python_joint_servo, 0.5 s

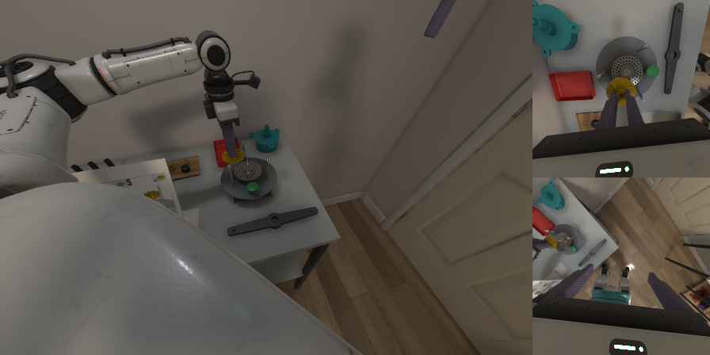R joints 147 -3 -124 45 153 -110 42, 439 -31 1335, 0 0 -100, 0 -100 0, 128. L joints 96 71 -88 104 93 -96 0, 429 384 1008, 0 0 -100, -55 -84 0, 18. Torso joints 396. Base. Head 35 48. Camera 135 45 1364, 55 38 -74, 57 -82 0
right.servo_j([2.565, -0.054, -2.163, 0.791, 2.667, -1.923, 0.732])
right.gripper.move(0.128)
left.servo_j([1.667, 1.245, -1.541, 1.814, 1.629, -1.684, -0.007])
left.gripper.move(0.018)
torso.move(0.396)
base.move(0.000, 0.000, 0.000)
head.move(0.610, 0.838)

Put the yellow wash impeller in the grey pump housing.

left.servo_j([1.644, 1.131, -1.531, 1.795, 1.623, -1.665, 0.089])
left.gripper.move(0.010)
head.move(0.609, 0.837)
